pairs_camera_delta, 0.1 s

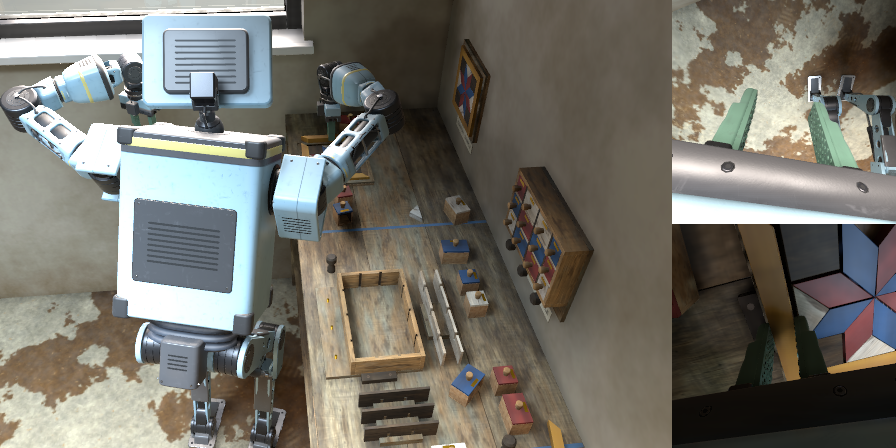R -16 -289 2029, -1 80 60, 12 60 -79, 20. L -584 -290 1922, -2 74 67, 92 28 -29, 49. Base. Camera 1211, 2 -74 -68

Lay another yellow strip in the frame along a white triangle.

R: position x=+0 y=+7 z=+5 rotation rx=-0.2 ry=+0.3 rz=-0.3 grip=-9 | L: position x=+0 y=+0 z=+0 | base forward=+0 left=+0 turn_left=+0.0
